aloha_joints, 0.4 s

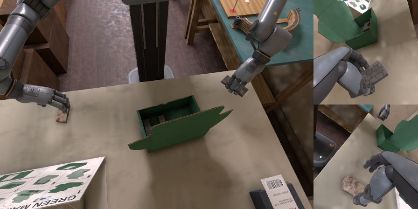R joints -5 60 13 93 97 -93 -81, 418 -478 882, 0 -1 -100, 17 99 -1, 75, tips 17 1 124, 28 92 125, 6 93 124, -17 93 121. L joints 24 91 -47 123 96 -34 -27, 466 271 877, -1 0 -100, -54 84 0, 39, tips 16 -16 123, 26 -71 125, 6 -72 125, -15 -71 121. Torso joints 676. Base. Camera 827 -145 1520, -45 10 -89, 20 98 1
[0.412, 1.587, -0.819, 2.152, 1.668, -0.596, -0.467, 0.40, 0.016, -0.016, 0.123, 0.026, -0.071, 0.125, 0.006, -0.072, 0.125, -0.015, -0.071, 0.121, -0.085, 1.050, 0.223, 1.628, 1.693, -1.630, -1.420, 0.78, 0.017, 0.001, 0.124, 0.028, 0.092, 0.125, 0.006, 0.093, 0.124, -0.017, 0.093, 0.121, 0.676, 0.000, 0.000, 0.000]

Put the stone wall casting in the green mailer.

[0.613, 1.329, -0.840, 2.092, 1.581, -0.831, -0.415, 0.25, 0.017, -0.036, 0.120, 0.025, -0.061, 0.123, 0.006, -0.065, 0.123, -0.015, -0.068, 0.121, -0.084, 1.050, 0.222, 1.623, 1.694, -1.631, -1.423, 0.78, 0.017, 0.001, 0.124, 0.027, 0.093, 0.125, 0.006, 0.093, 0.124, -0.016, 0.093, 0.121, 0.676, 0.000, 0.000, 0.000]
